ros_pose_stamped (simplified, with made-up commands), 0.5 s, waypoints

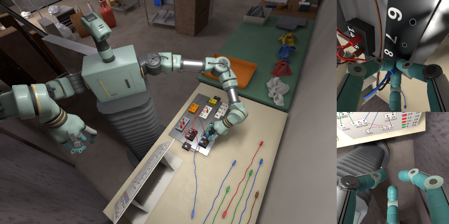R 436 -123 467, 0 0 -100, -1 -100 0, 23, tips 0 -20 147, 17 10 146, -17 9 146. L 388 430 70, -5 -59 -81, 7 81 -59, 9, tips 0 15 147, 11 0 143, -11 -1 143. Base. Camera 762 154 947, -59 8 -80, 27 96 -10
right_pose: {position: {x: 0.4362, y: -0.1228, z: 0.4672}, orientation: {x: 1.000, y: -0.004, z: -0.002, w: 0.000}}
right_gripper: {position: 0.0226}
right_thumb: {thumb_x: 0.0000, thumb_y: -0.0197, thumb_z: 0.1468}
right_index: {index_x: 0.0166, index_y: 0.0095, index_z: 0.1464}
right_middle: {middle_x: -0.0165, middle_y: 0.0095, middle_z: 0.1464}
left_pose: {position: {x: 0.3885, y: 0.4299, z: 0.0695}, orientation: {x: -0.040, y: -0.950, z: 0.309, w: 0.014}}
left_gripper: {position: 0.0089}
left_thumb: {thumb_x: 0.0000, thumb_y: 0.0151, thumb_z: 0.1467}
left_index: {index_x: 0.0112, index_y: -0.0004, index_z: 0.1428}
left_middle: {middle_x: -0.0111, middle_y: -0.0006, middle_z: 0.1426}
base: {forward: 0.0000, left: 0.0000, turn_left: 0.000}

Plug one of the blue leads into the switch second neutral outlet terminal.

right_pose: {position: {x: 0.4364, y: -0.1225, z: 0.4671}, orientation: {x: 1.000, y: -0.003, z: -0.003, w: 0.000}}
right_gripper: {position: 0.0230}
right_thumb: {thumb_x: 0.0000, thumb_y: -0.0198, thumb_z: 0.1468}
right_index: {index_x: 0.0168, index_y: 0.0097, index_z: 0.1465}
right_middle: {middle_x: -0.0168, middle_y: 0.0097, middle_z: 0.1466}
left_pose: {position: {x: 0.3887, y: 0.4302, z: 0.0634}, orientation: {x: -0.040, y: -0.950, z: 0.308, w: 0.015}}
left_gripper: {position: 0.0000}
left_thumb: {thumb_x: 0.0000, thumb_y: 0.0148, thumb_z: 0.1467}
left_index: {index_x: -0.0048, index_y: 0.0021, index_z: 0.1345}
left_middle: {middle_x: 0.0048, middle_y: 0.0019, middle_z: 0.1343}
base: {forward: 0.0000, left: 0.0001, turn_left: 0.000}
